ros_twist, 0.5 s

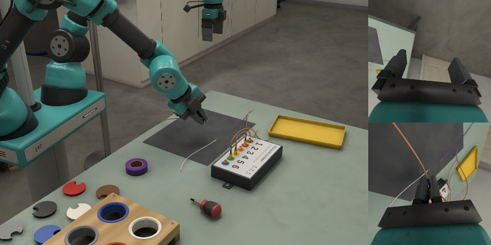R 677 -4 81, 38 41 -83, 41 73 55, 8. L 534 441 201, 0 0 -100, 0 100 0, 94. Camera 1147 -1067 684, -39 79 -47, 90 43 -2

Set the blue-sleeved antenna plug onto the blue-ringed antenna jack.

right_twist: {linear: {x: 0.073, y: -0.111, z: 0.014}, angular: {x: 0.88, y: 0.05, z: -1.10}}
right_gripper: {position: 0.000}
left_twist: {linear: {x: 0.000, y: 0.000, z: 0.000}, angular: {x: 0.00, y: 0.00, z: 0.00}}
left_gripper: {position: 0.094}
